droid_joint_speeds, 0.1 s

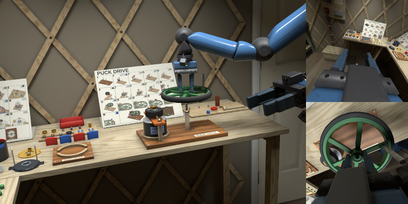R joints 0 47 62 0 -109 82, 684 -218 205, 1 0 -100, -99 -14 -1, 39. L joints 25 -17 137 0 -42 0, 483 402 307, 89 41 -20, 42 -91 0, 56. Torso joints 758. Base. Camera 618 1168 531, 15 -95 -26, -99 -13 -7

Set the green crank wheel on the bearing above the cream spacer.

[0.00, -0.02, -0.03, 0.00, 0.06, 0.00, 1.00, 0.00, 0.00, 0.00, 0.00, 0.00, 0.00, 0.40, 0.000, 0.000, 0.000, 0.00]
